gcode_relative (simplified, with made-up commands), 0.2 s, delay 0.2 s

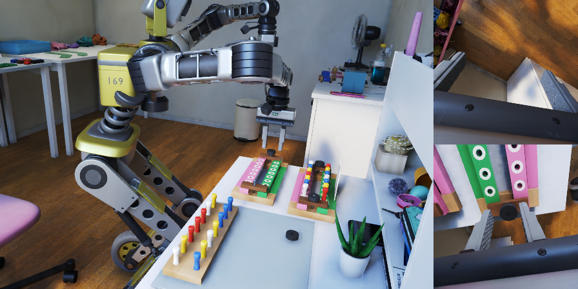R 416 -126 79, 0 0 -100, -95 32 0, 39. L 416 209 272, 0 0 -100, 1 100 0, 110. Base. Camera 199 -1128 448, 4 94 -35, 100 -2 5

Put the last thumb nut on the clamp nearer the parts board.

T1 G91 G1 X-1.7 Y-41.2 Z-1.3 A0.1 B0.0 C8.2 S38.6
T2 G91 G1 X0.2 Y-0.1 Z0.1 A-0.1 B0.0 C-11.5 S110.0
